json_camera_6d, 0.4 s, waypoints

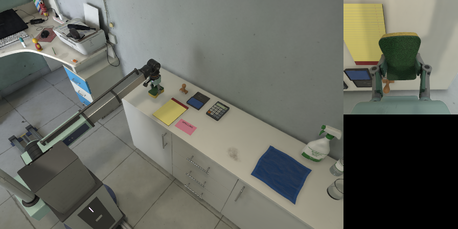R -117 -177 1623, 1 65 76, -77 -48 42, 55. Base. Camera 1648, -1 -64 -77
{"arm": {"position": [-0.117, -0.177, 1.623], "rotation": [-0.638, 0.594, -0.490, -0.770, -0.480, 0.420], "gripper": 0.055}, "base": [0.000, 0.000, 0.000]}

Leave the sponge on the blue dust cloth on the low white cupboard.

{"arm": {"position": [-0.116, -0.177, 1.623], "rotation": [-0.638, 0.594, -0.490, -0.770, -0.481, 0.420], "gripper": 0.052}, "base": [-0.131, 0.000, 0.001]}
